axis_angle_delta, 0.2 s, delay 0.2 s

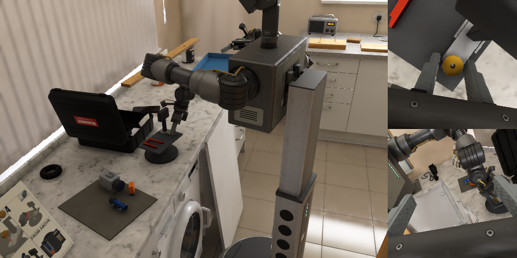R 338 -276 1356, 14 99 -7, 97 -15 -17, 110. L 502 45 1028, 31 14 -94, 40 -91 0, 35. Base. Camera -428 1258 1927, 48 -72 -51, -85 -53 -5

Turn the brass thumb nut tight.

right position: 0.0 0.0 0.0
left position: -0.1 0.0 0.1; rotation: 0.01 -0.02 1.00 16.3; gripper: 2.3
base: 0.0 0.0 0.0
